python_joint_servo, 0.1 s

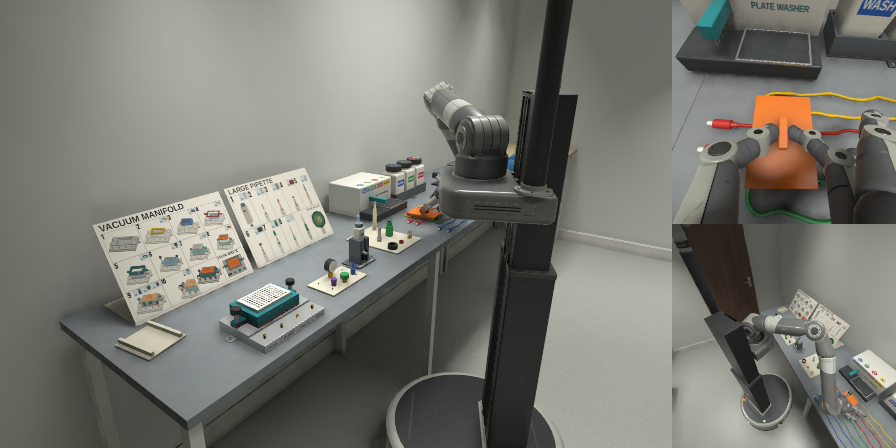R joints 68 74 -33 88 -51 -76 151, 217 -654 847, 65 -29 -71, -41 -91 0, 8, tips 0 -18 175, 30 107 171, 0 14 178, -30 102 173. Torso joints 882. Base. Camera 171 1300 1467, 22 -91 -34, -97 -23 -1
arm.servo_j([1.190, 1.290, -0.574, 1.532, -0.886, -1.327, 2.633])
arm.gripper.move(0.008)
arm.move_thumb(0.000, -0.018, 0.175)
arm.move_index(0.030, 0.107, 0.171)
arm.move_middle(0.000, 0.014, 0.178)
arm.move_ring(-0.030, 0.102, 0.173)
torso.move(0.882)
base.move(0.000, 0.000, 0.000)

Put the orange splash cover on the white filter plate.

arm.servo_j([1.160, 1.207, -0.593, 1.602, -0.920, -1.343, 2.650])
arm.gripper.move(0.000)
arm.move_thumb(0.000, -0.005, 0.170)
arm.move_index(0.030, 0.108, 0.171)
arm.move_middle(0.000, -0.006, 0.168)
arm.move_ring(-0.030, 0.100, 0.175)
torso.move(0.883)
